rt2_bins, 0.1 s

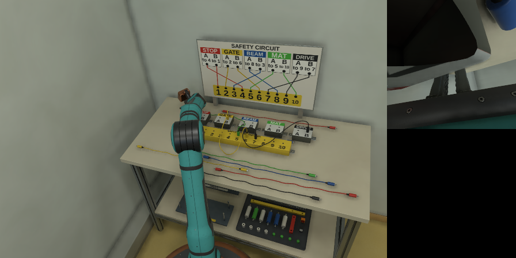R 843 412 18, 43 60 -67, -82 58 0, 13. Base. Camera -440 -353 1150, 66 38 -66, 39 -91 -14

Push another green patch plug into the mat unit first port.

0 127 127 129 128 128 128 255 128 128 128
